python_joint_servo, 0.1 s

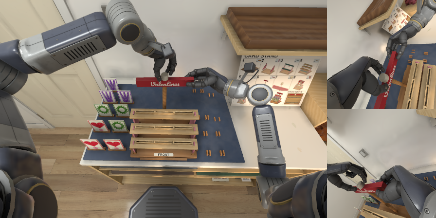R joints 58 31 -54 102 83 -61 34, 507 -98 306, -2 97 -26, 100 2 -1, 18, tips 15 31 124, 21 63 126, 4 64 125, -12 64 122, -27 66 109. L joints 27 99 -79 93 84 -68 26, 506 -3 338, 0 1 -100, -74 68 1, 36, tips 15 -21 124, 24 -72 126, 6 -73 126, -10 -40 66, -22 -40 59. Torso joints 632. Base. Head 0 54. Camera 106 0 683, 58 0 -82, 0 -100 0
right.servo_j([1.016, 0.541, -0.950, 1.788, 1.450, -1.060, 0.593])
right.gripper.move(0.018)
right.move_thumb(0.015, 0.031, 0.124)
right.move_index(0.021, 0.063, 0.126)
right.move_middle(0.004, 0.064, 0.125)
right.move_ring(-0.012, 0.064, 0.122)
right.move_little(-0.027, 0.066, 0.109)
left.servo_j([0.475, 1.724, -1.372, 1.620, 1.460, -1.180, 0.459])
left.gripper.move(0.036)
left.move_thumb(0.015, -0.021, 0.124)
left.move_index(0.024, -0.072, 0.126)
left.move_middle(0.006, -0.073, 0.126)
left.move_ring(-0.010, -0.040, 0.066)
left.move_little(-0.022, -0.040, 0.059)
torso.move(0.632)
base.move(0.000, 0.000, 0.000)
head.move(0.000, 0.950)

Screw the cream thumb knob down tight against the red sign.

right.servo_j([1.016, 0.541, -0.950, 1.787, 1.450, -1.060, 0.593])
right.move_index(0.020, 0.064, 0.125)
left.servo_j([0.382, 1.782, -1.416, 1.665, 1.258, -1.352, 1.017])
left.gripper.move(0.034)
left.move_thumb(0.015, -0.023, 0.124)
left.move_index(0.024, -0.070, 0.126)
left.move_middle(0.006, -0.070, 0.126)
left.move_little(-0.021, -0.040, 0.059)
